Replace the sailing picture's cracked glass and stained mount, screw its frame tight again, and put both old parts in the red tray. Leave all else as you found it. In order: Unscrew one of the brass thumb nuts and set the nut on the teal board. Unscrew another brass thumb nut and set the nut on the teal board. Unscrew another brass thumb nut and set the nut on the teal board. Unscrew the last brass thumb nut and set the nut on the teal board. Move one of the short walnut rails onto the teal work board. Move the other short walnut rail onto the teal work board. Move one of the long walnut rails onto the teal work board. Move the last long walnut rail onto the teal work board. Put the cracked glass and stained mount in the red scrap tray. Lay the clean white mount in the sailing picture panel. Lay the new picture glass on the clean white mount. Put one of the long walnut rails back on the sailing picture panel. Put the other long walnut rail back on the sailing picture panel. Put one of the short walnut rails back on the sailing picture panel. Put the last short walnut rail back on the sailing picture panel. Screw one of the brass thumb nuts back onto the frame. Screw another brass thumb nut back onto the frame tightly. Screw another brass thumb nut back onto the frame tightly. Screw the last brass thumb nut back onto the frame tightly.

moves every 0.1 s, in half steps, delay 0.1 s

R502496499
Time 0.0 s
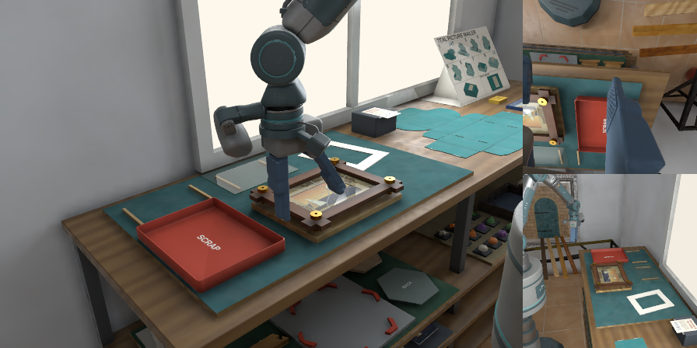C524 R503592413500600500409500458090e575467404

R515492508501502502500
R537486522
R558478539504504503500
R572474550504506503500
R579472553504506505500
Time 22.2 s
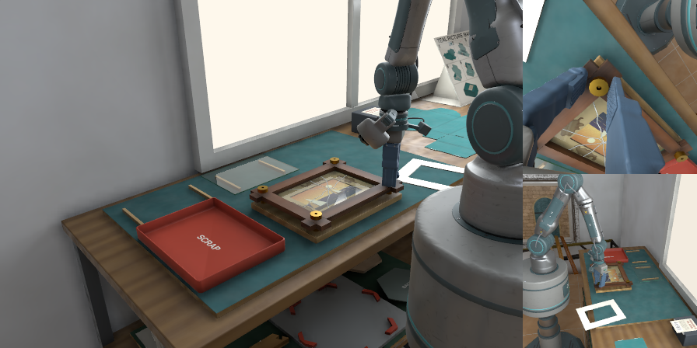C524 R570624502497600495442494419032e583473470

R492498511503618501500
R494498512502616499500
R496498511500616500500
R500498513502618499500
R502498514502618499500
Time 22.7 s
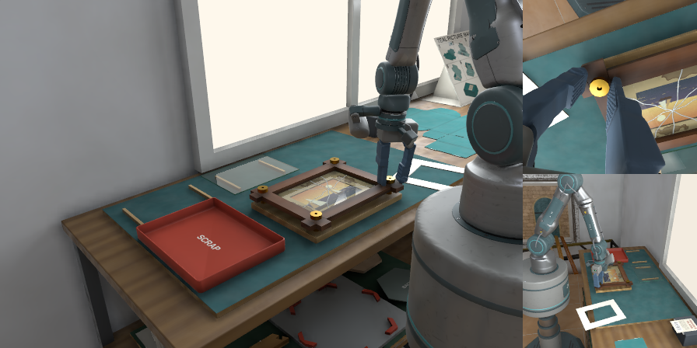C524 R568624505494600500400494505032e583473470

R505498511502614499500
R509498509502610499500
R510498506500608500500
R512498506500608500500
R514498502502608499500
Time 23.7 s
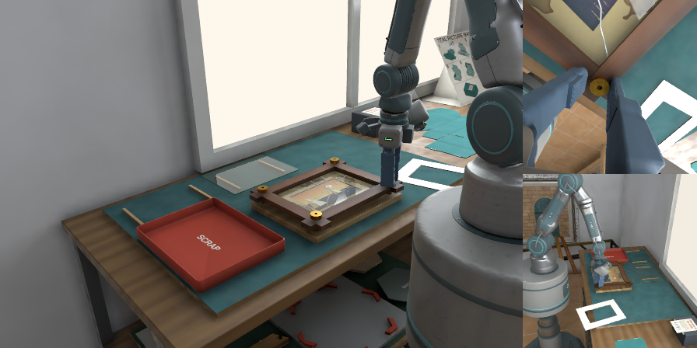C524 R574624508503600505553494585032e583473470

R501498493499528498485
hold
hold
hold
hold
R500498496500500500490
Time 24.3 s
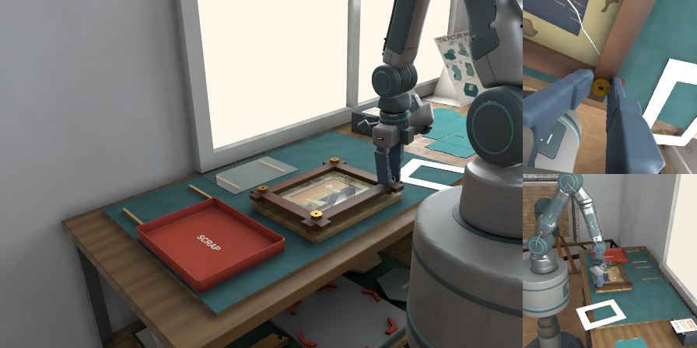C524 R574624507505600504570494571024e582473470

hold
hold
R496498500500452500500
R490498502500402500500
R487498502499386503500
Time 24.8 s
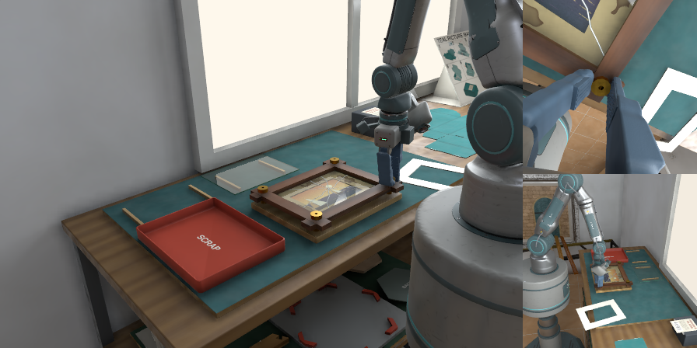C524 R574624508504600505551493586024e582473470

R488498499499390503500
R487498495500392500500
R488498493500392500500
R489498490500392500500
R490498489501394502500
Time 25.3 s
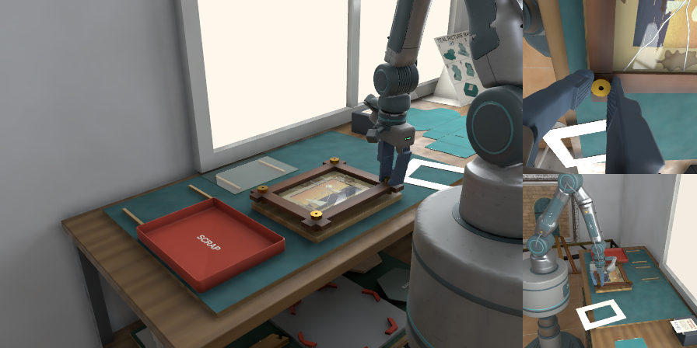C524 R570624508498600505453494588023e583473470

R492498488498392501500
R493498486498386501504
R495498485498382501500
R499498483500382500500
R501498484499382503500
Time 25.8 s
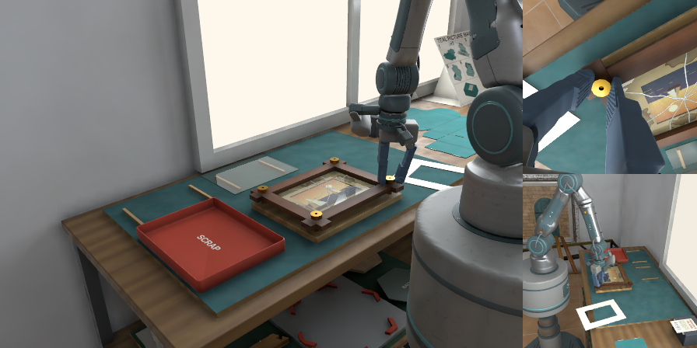C524 R569624505494600501400494502023e583473470

R504498485498382501500
R507498486498382501500
R509498487498382501500
R510498489498382501500
R512498492498382501500
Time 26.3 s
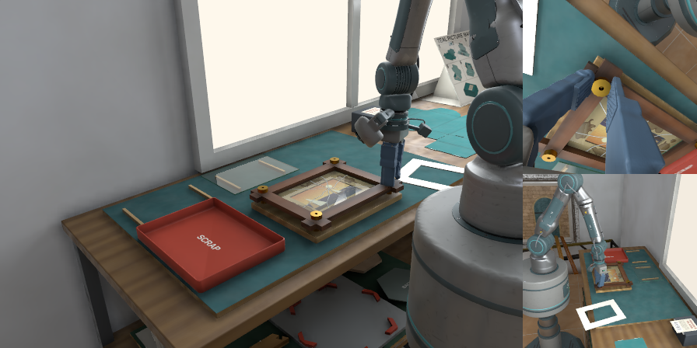C524 R571624502497600495464494407023e583473470

R513498494498382501500
R514498496500382500500
R513498498500382500500
R512498501499382498500
R511498504499382498500
